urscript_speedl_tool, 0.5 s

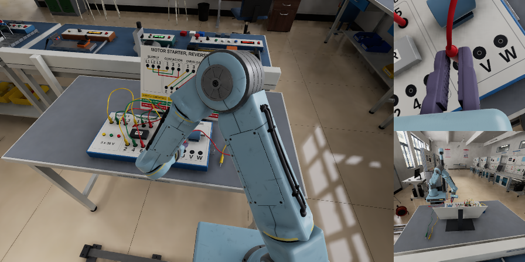R -47 578 418, 39 57 72, 88 0 -48, 10. Base. Head 8 50. Camera 1479, 0 77 64, 100 0 0

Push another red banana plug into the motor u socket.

speedl(in_tool([-0.009, -0.009, 0.001, 0.01, 0.00, -0.01]), a=5)
rq_move(255)
set_base([0.000, 0.000, 0.000])
set_head([0.00, 0.00])
